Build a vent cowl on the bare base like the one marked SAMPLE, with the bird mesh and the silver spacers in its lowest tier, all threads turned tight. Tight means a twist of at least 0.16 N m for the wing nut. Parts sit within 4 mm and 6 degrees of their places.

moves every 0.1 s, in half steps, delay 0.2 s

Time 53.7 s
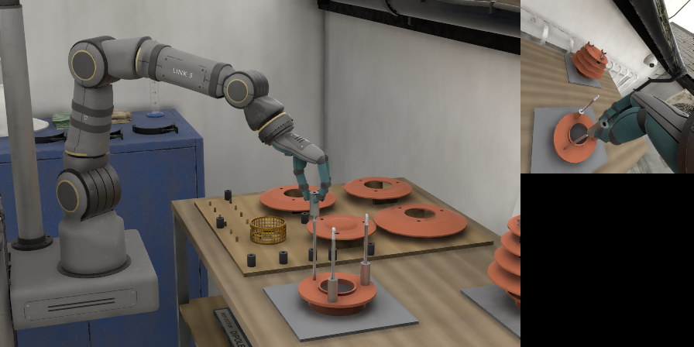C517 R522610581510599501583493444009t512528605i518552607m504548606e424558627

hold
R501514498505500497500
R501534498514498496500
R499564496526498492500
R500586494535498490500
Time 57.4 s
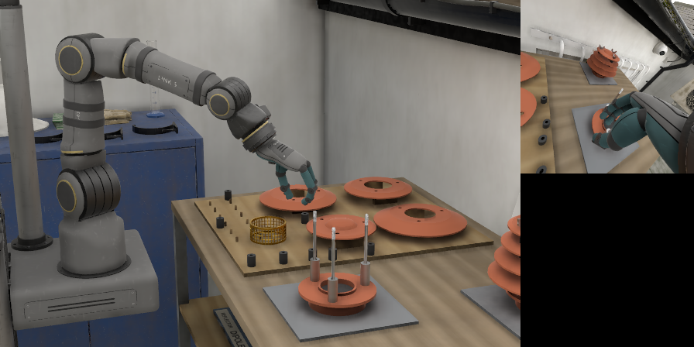C517 R516616602515597521581500441024t512521605i520558606m505558605e417557634

R453544645486510512500
R454546643486510512500
R452546642486510512500
R454546643486510512500
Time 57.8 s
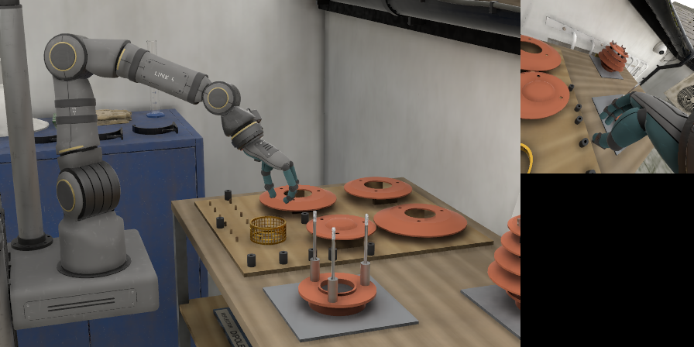C517 R508623624510599512577500437024t512521605i520558606m505558605e408558647

R455546639486508512500
R460550624488508511500e488524551
R467554601491506510500e498520546
R478554568
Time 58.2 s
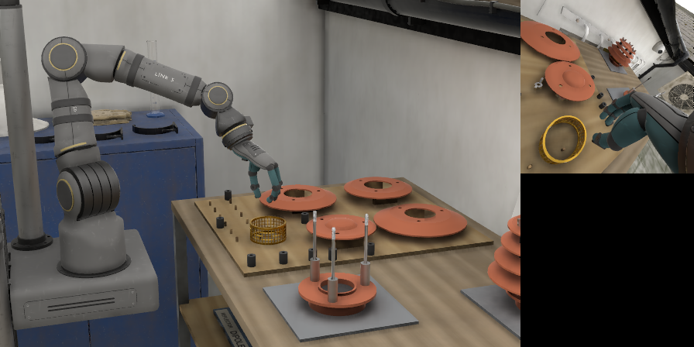C517 R501630646504600503574499433024t512521605i520558606m505558605e403562657

R488548538
R495534515499502502500
hold
hold
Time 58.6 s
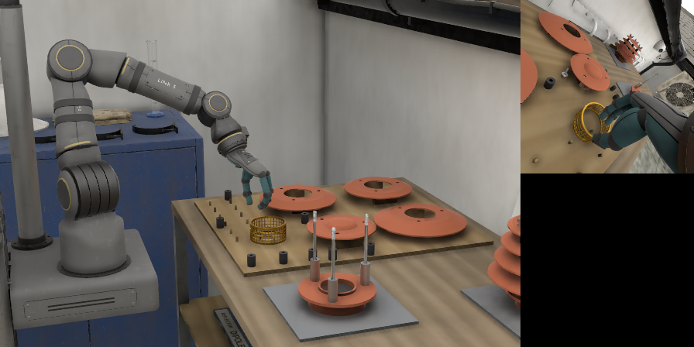C517 R497638657501600500572499431024t512521605i520558606m505558605e402565663

hold
R503500499
hold
hold
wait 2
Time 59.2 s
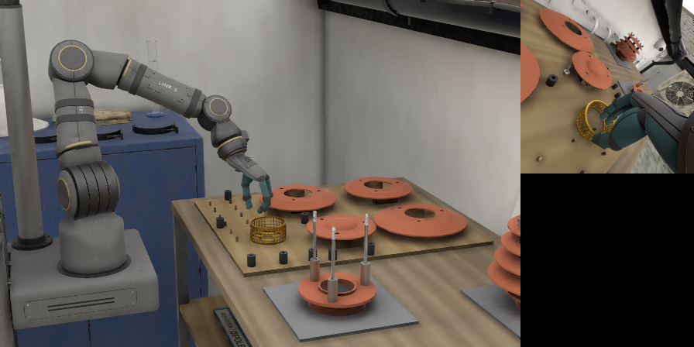C517 R497640657501600500572499431024t512521605i520558606m505558605e403565664

hold
hold
R503500497
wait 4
R501484498
R501464498
R500436500
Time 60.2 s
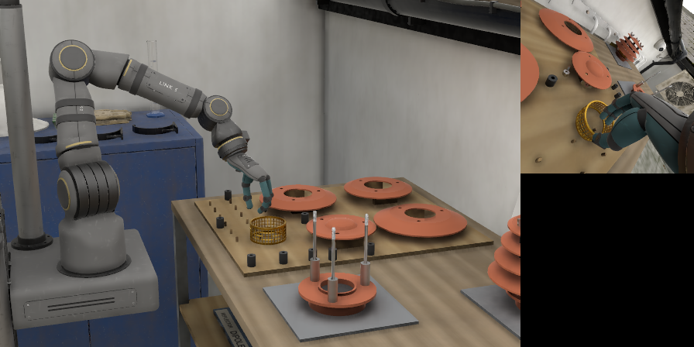C517 R497640657501600500572499431024t512521605i520558606m505558605e403565664

R500420500
R500424500
R501438498
hold
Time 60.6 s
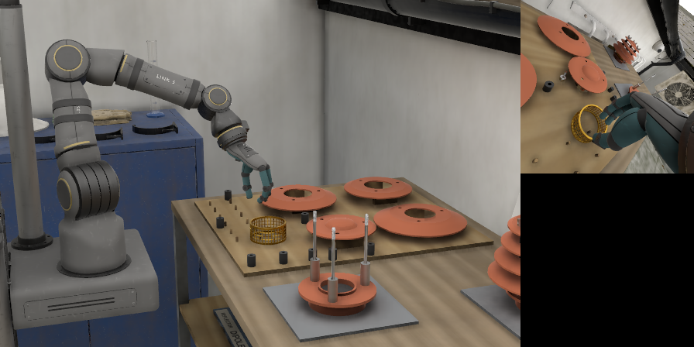C517 R497632657501600500572499431024t512521605i520558606m505558605e401565662

R501482498
hold
hold
hold
